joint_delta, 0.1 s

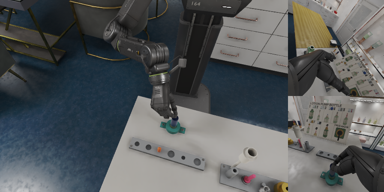R joints 32 32 -37 112 32 -68 68, 551 -82 91, 10 55 -83, 99 -16 1, 0, tips 14 34 103, 15 42 103, 6 37 59, -8 34 53, -17 33 48. L joints 145 60 -121 128 -119 69 -6, 535 215 405, 78 -53 -32, -42 -84 36, 81, tips 13 10 103, 18 -89 104, 3 -89 105, -11 -90 102, -24 -88 86. Torso joints 730. Base. Camera 882 -117 640, -57 -11 -81, -20 98 0

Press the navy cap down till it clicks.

R527515498529521468521500t500504498i500499499m499500500r500500499l500500500 L502502501504500503501500 T501 B500500500
